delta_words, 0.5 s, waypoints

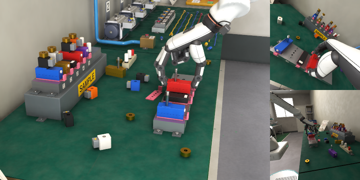R 152 439 1038, 1 100 2, -97 0 26, 71, tips 22 22 177, 34 114 178, 10 115 178, -14 61 79, -31 60 72. Base. Camera 517, 1 41 91, 100 -2 0

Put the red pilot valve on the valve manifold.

R down 16 close 15t503539491i498479497m499480496r499500500l501500500 B500500500
